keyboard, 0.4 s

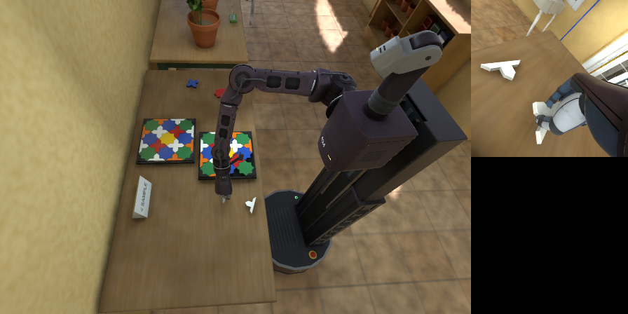R 21 931 404, 0 100 0, 16 0 -99, 8, tips 16 24 104, 13 53 105, 6 38 53, -8 34 48, -18 34 43. Base. Camera 979, 5 85 53, 100 -6 0

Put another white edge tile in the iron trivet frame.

> d15 r5 w30 q29 x8 thumb -1 2 -1 index 1 -3 -1 ring 0 1 -1
